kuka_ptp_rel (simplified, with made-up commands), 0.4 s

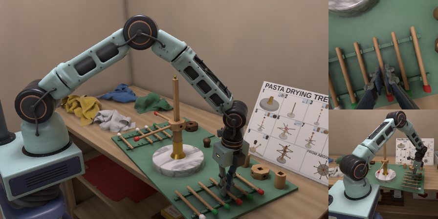R joints 31 55 -10 84 21 47 -137, 485 -311 36, 2 14 -99, 99 -10 1, 8. Torso joints 397. Base. Camera -174 -966 700, 51 77 -38, 82 -57 -5

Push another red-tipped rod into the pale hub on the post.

PTP_REL {A1 -0.39, A2 -2.44, A3 -0.23, A4 0.81, A5 -0.63, A6 1.52, A7 0.76}
GRIP(0.4)
